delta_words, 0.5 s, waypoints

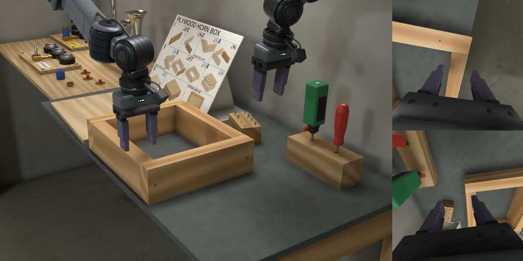R 172 399 1157, -9 99 14, -82 1 -58, 58. L -134 486 1063, 0 100 0, -84 0 -54, 58. Base. Camera 612, 0 40 92, 100 0 0

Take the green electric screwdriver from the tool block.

R right 32 up 30 away 8 tipaway 4 cw 31 tipleft 1 L right 1 tipaway 0 B500500500
